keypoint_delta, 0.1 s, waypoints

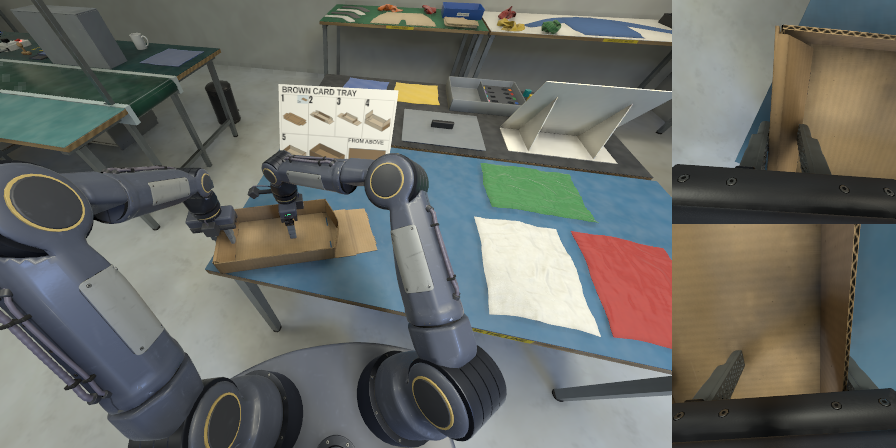R -142 610 487, 0 100 0, -17 0 99, 88. L -327 588 405, 0 100 0, 99 0 16, 29. Base. Camera 625, 0 78 62, 100 0 0

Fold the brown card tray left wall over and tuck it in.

R502508497498501510500497501 L496502500498499499510500501 B500500500
